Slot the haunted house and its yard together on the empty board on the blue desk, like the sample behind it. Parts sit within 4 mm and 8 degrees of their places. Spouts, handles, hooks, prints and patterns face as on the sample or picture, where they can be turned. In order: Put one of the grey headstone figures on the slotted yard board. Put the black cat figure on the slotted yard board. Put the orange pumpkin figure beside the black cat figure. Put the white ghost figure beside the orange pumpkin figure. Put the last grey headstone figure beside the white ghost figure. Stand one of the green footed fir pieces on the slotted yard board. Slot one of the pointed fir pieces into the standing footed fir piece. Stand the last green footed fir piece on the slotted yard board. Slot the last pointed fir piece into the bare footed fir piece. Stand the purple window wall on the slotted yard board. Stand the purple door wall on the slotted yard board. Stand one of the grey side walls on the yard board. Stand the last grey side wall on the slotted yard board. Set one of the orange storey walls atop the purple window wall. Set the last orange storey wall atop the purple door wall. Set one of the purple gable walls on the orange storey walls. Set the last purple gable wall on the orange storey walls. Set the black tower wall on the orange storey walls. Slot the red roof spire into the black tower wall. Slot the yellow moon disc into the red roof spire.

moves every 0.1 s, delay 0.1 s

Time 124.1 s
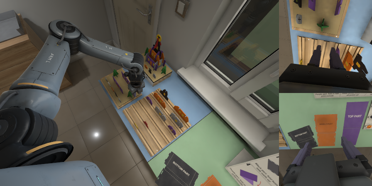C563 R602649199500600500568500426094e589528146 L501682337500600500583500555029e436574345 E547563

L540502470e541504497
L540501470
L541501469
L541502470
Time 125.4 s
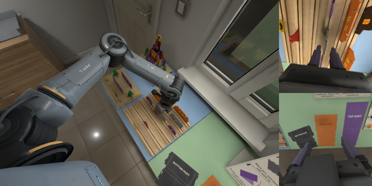C563 R602649199500600500568500426094e589528146 L534683312500600500583500555029e474580335 E547563

L500505500
L500511500
L499514499
L499514500
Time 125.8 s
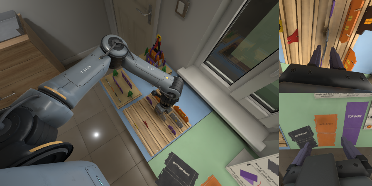C563 R602649199500600500568500426094e589528146 L534687312500600500583500555029e474582334 E547563

L500513500
L500510500500500500471
L500507500
L500504500
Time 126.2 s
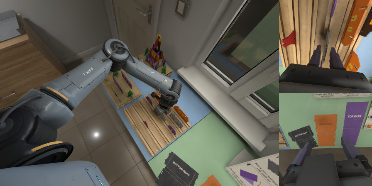C563 R602649199500600500568500426094e589528146 L534692312500600500583500555029e475585333 E547563

hold
hold
hold
hold
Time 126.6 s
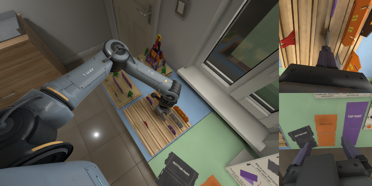C563 R602649199500600500568500426094e589528146 L534692312500600500583500555003e475585333 E547563

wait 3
L500497500
L500493500
L500490500
L500488501500499500500
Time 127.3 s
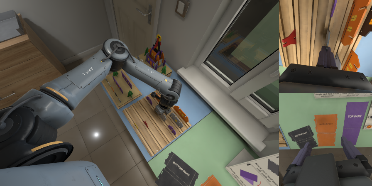C563 R602649199500600500568500426094e589528146 L534690312500600500583500555003e474584334 E547563

L496486504500495500500
L491486507500490500500
L484486513500486500500
L479486517499483500500e476491512
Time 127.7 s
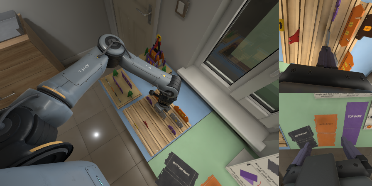C563 R602649199500600500568500426094e589528146 L530683315500600500575499566003e468581337 E547563

L476486521499482500500e473491512
L474487522500482500500e471492511
L473487522500482500500
L474487522500483500500
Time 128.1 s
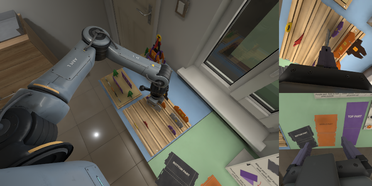C563 R602649199500600500568500426094e589528146 L519677324501600500553500585003e455577342 E547563

L474487522500483501500
L473488522500482501500
L474489522500482500500
L473490522500482500500
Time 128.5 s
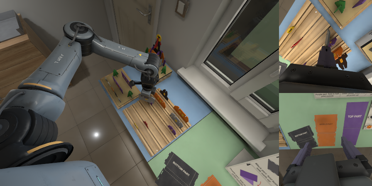C563 R602649199500600500568500426094e589528146 L507672334500600500528500596003e440575345 E547563

L473491522500482500500
L474492522500482500500
L474493522500483500500e474494499
L474495522500483501500e476494498
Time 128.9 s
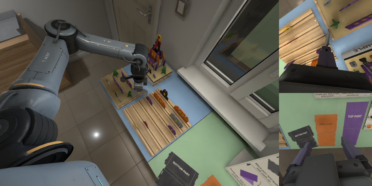C563 R602649199500600500568500426094e589528146 L495668344500600500501500600003e427573345 E547563

L474497522500482501500e477498497
L474498522500482500500e475498496
L474500522500482500500
L474502521500482500500
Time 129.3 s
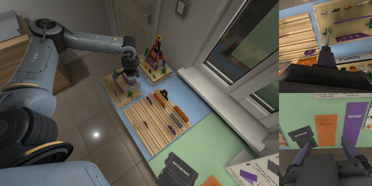C563 R602649199500600500568500426094e589528146 L483668354500600500473500596003e417572343 E547563

L475505521501482500500
L477508519501483500500
L483507514500486500500
L489504509500489500500
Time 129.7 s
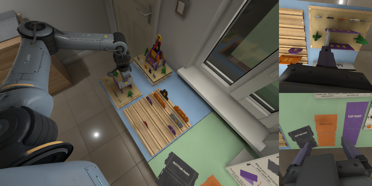C563 R602649199500600500568500426094e589528146 L474670362500600500449500586003e410573341 E547563

L495502505500493500500
hold
L500500500
hold
hold
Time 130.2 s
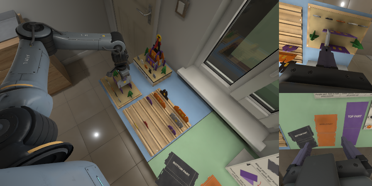C563 R602649199500600500568500426094e589528146 L472671364500600500444500583003e409573341 E547563

L500502499
L500504499
L500506499
L500506500
L500505500
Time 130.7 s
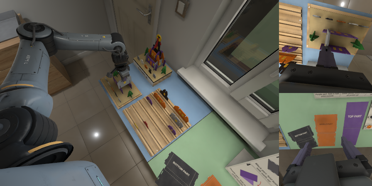C563 R602649199500600500568500426094e589528146 L472673363500600500444500583003e409574341 E547563

L500505500
L500505500
L500506500
L500507500
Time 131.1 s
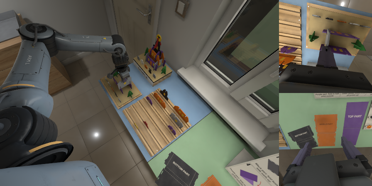C563 R602649199500600500568500426094e589528146 L472674363500600500444500583003e410575341 E547563

L499507499
L499507499
L499507499
L499507499
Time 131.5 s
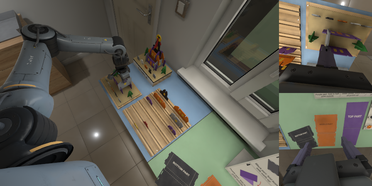C563 R602649199500600500568500426094e589528146 L472677363500600500444500583003e411575341 E547563

L499507499
L499507499
L500507499
L499508499
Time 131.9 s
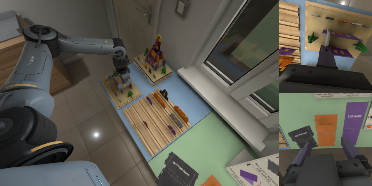C563 R602649199500600500568500426094e589528146 L472679363500600500444500583003e411576341 E547563

L499508499
L499507499
L500507499
L500507499
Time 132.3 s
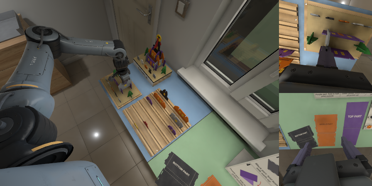C563 R602649199500600500568500426094e589528146 L472682363500600500444500583003e412577341 E547563

L499507499
L499507499
L499507499e506499502
L499507499e506499502
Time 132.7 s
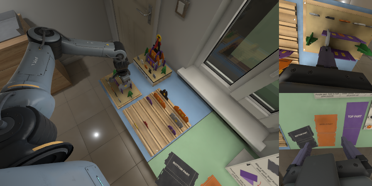C563 R602649199500600500568500426094e589528146 L472684364500600500444500583003e413577342 E547563

L499507499e504503501
L499507499
L500507499
L500507499
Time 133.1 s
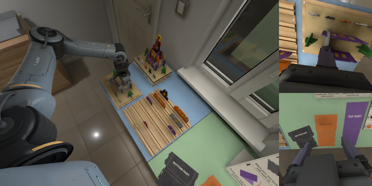C563 R602649199500600500568500426094e589528146 L472687363500600500444500583003e414578342 E547563

L500507500
L500509500
L500509499
L500508499
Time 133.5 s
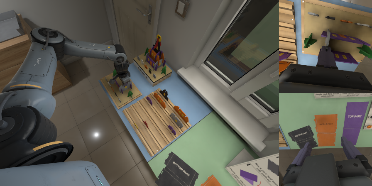C563 R602649199500600500568500426094e589528146 L472689363500600500444500583003e415579342 E547563

L500506499
L500504499
L500503499
hold
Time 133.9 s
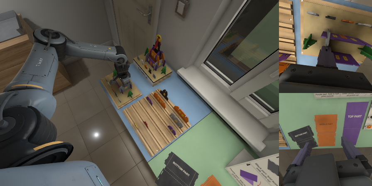C563 R602649199500600500568500426094e589528146 L472690363500600500444500583003e415580342 E547563

hold
L500502499500500500526
L500501499
hold
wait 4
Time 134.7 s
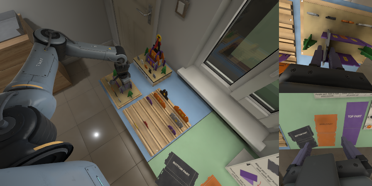C563 R602649199500600500568500426094e589528146 L472691363500600500444500583029e415580342 E547563

hold
hold
L500493500
L500487500
L500483501
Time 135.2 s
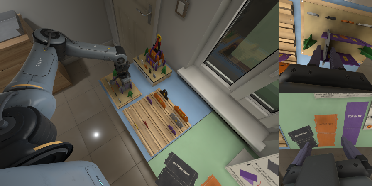C563 R602649199500600500568500426094e589528146 L472688363500600500444500583029e414579342 E547563

L501482500500501500500
L506483496500505500500
L512487491500509501500
L520490485500513500500
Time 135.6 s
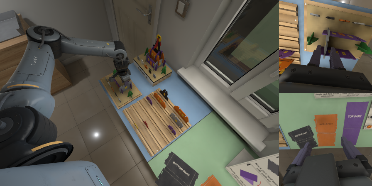C563 R602649199500600500568500426094e589528146 L474681362500600500449500586029e413577342 E547563

L527493481500515500500
L531495478500516500500e524499505
L534497476500517500500e528498505
L535498475500517500500e530501504
